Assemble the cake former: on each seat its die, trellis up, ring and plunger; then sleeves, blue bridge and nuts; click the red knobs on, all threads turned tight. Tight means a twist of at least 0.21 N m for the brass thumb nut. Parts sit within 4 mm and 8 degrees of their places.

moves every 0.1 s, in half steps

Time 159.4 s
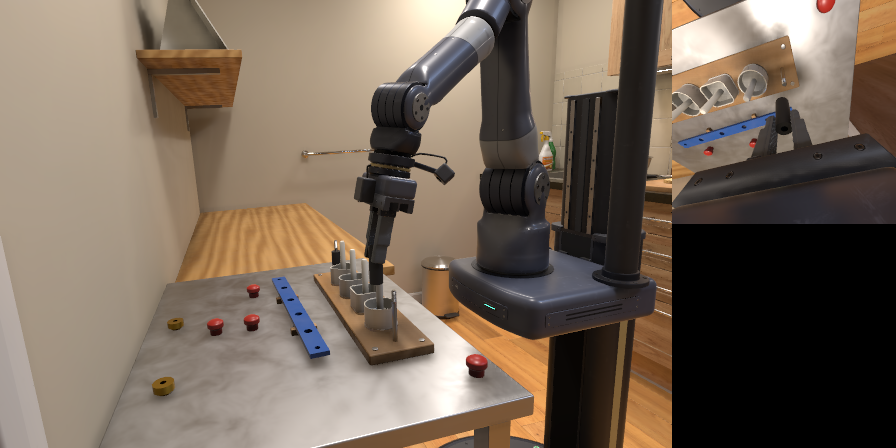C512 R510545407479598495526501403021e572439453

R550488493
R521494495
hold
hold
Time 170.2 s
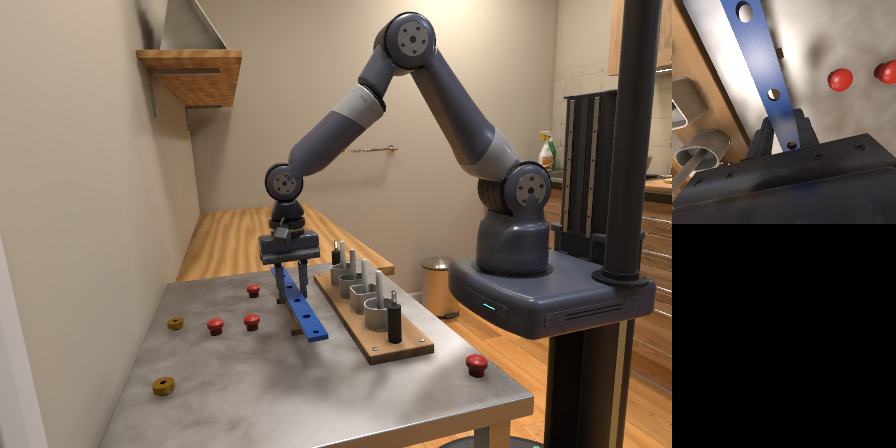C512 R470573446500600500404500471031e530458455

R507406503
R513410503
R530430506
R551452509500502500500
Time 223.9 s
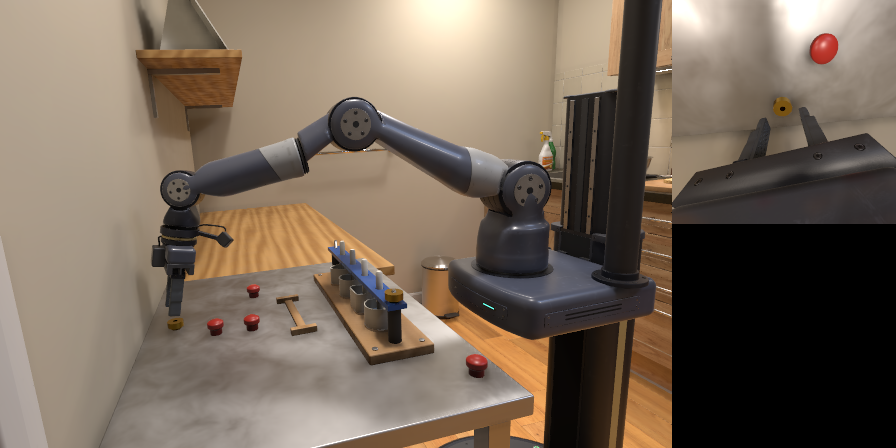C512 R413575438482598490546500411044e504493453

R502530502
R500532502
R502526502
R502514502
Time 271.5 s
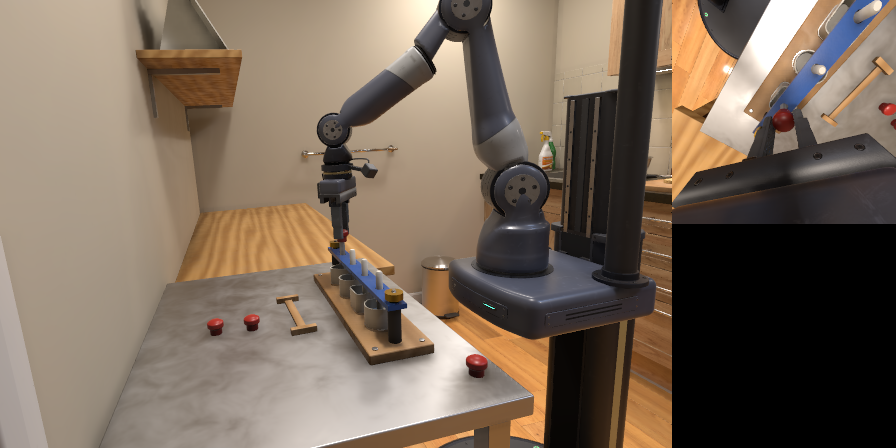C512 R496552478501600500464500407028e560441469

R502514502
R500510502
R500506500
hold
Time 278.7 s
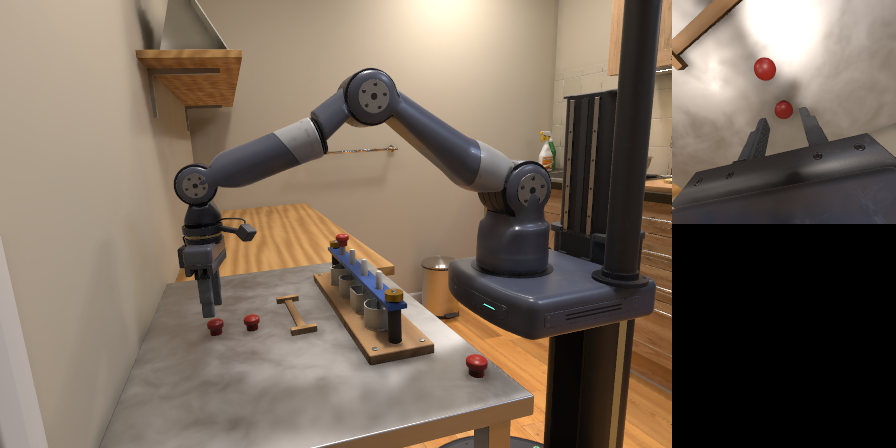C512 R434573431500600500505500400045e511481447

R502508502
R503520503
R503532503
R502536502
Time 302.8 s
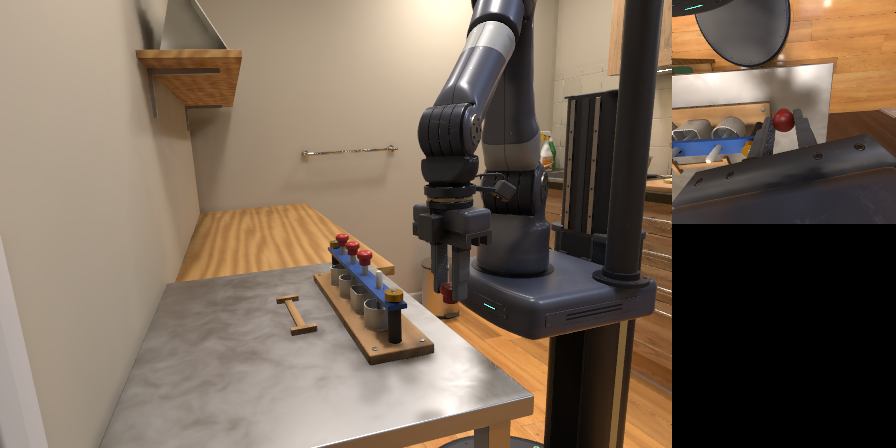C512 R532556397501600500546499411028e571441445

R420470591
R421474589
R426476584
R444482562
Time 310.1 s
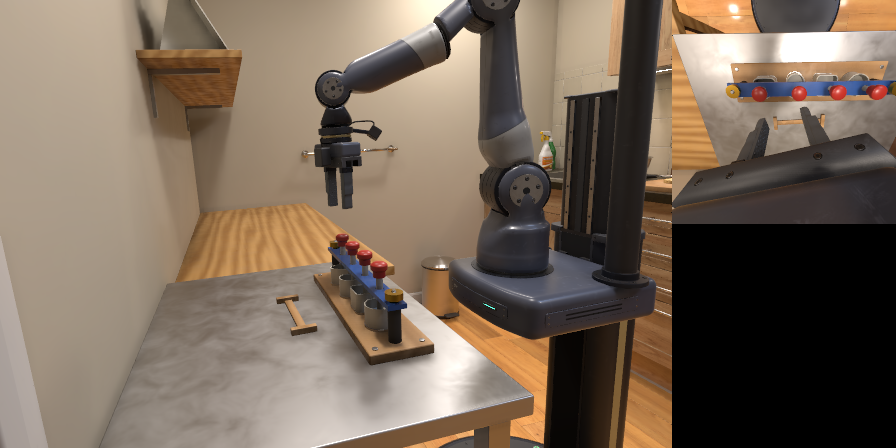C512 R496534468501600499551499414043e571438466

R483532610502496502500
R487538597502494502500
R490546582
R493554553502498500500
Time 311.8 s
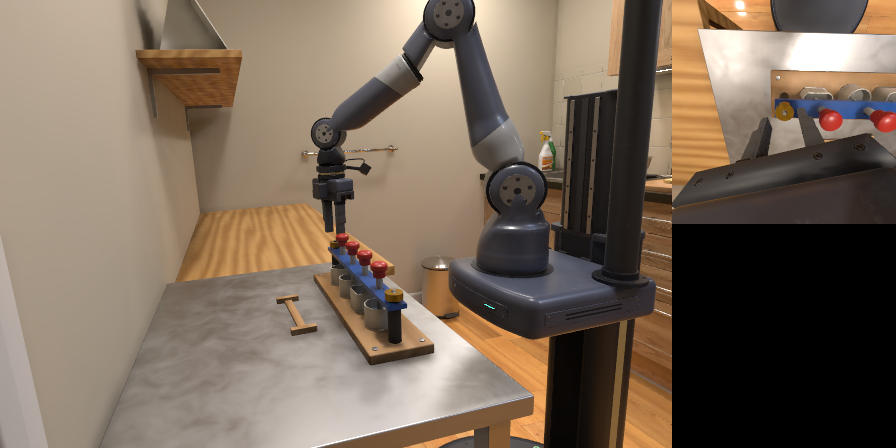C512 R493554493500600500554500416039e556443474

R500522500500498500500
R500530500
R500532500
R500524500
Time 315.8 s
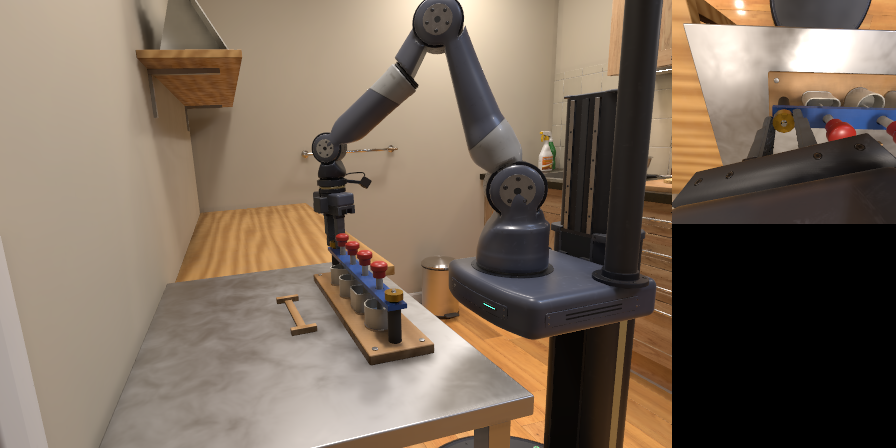C512 R493562493501600500552500415028e551445475

hold
hold
hold
R500500500500504502511
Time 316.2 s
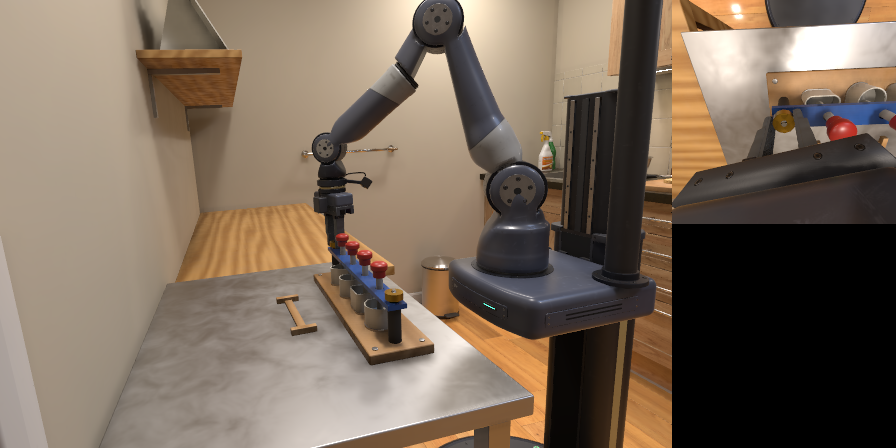C512 R493562493501600500548500412029e551445475

hold
hold
R500498500500500500500
R500492500
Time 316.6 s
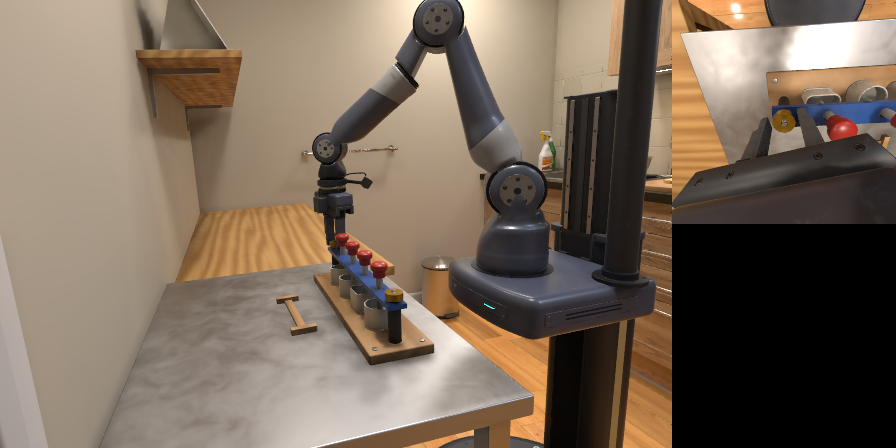C512 R492562493500600500547500412039e551445475

R500478502
R500458502
R502438500
R502420500
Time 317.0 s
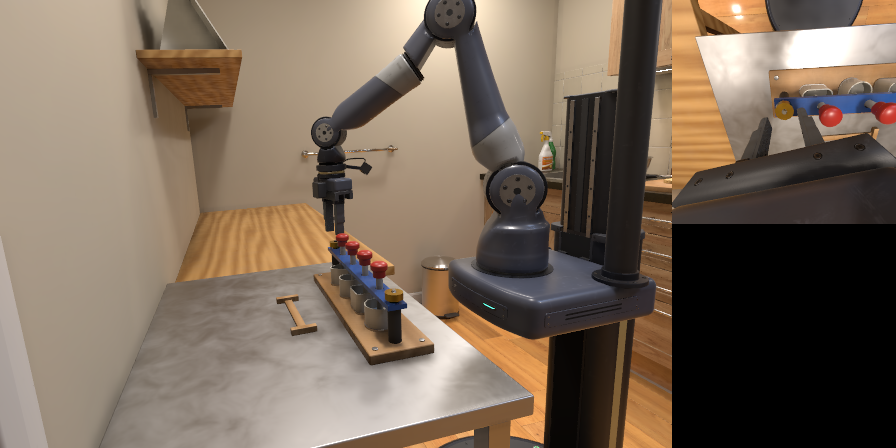C512 R492551493500600500547500412039e556443474

R500408500
R500400500500500500540
R502396500
R502406500
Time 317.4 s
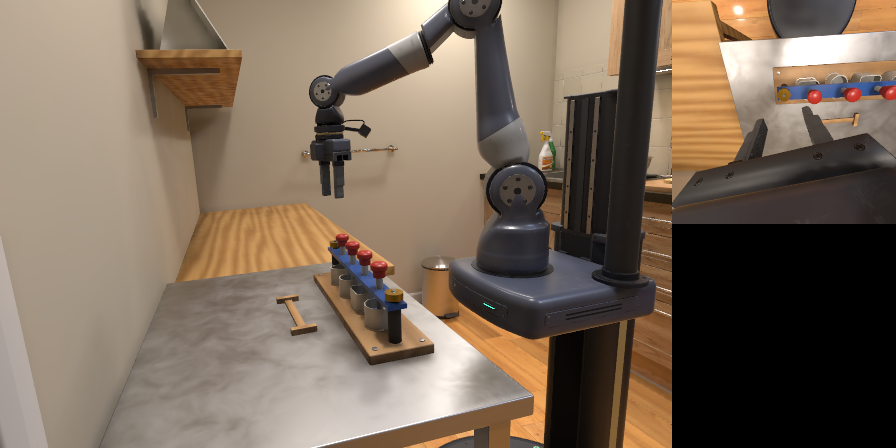C512 R493529493499600500547500412057e567439471

R500434500
R500460500500500498500
R500484502
hold
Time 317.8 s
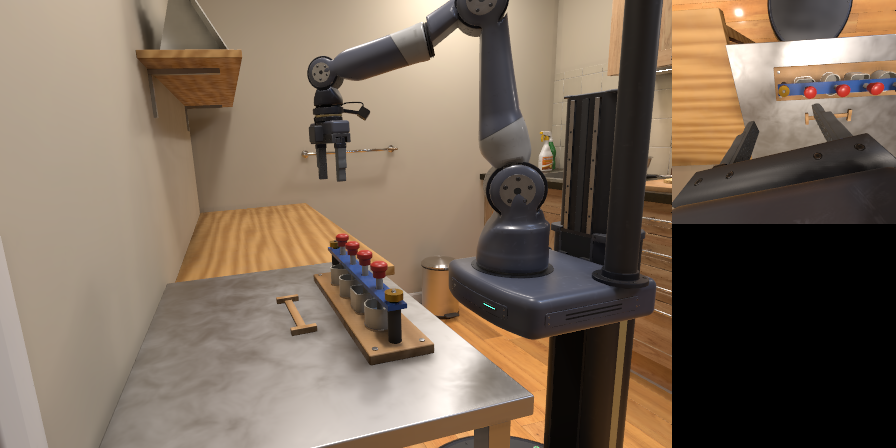C512 R493522493500600500547500412079e570439470

hold
R500500500
hold
hold
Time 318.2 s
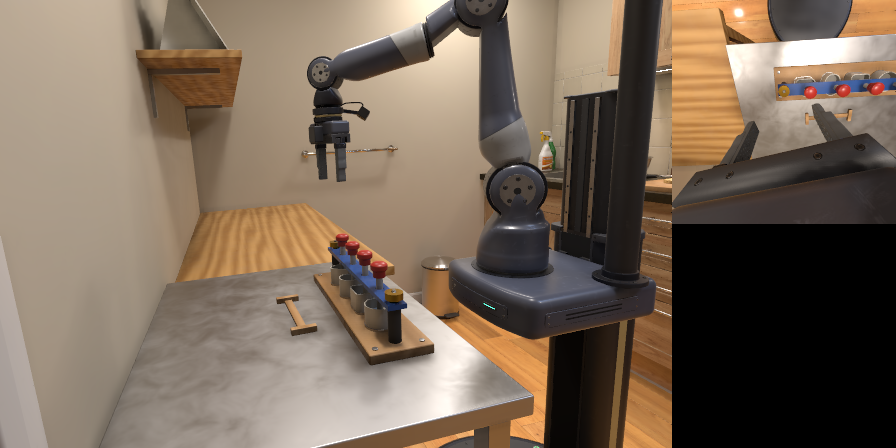C512 R493522493500600500547500412079e570439470

hold
hold
hold
hold
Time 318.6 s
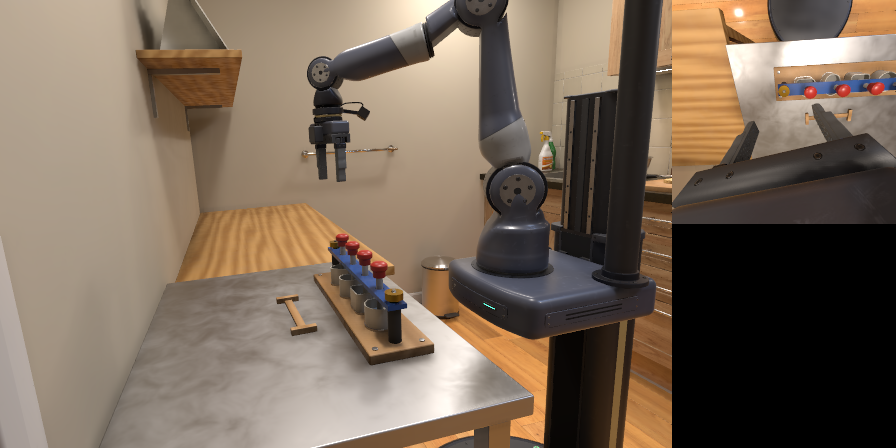C512 R493522493500600500547500412079e570439470

done
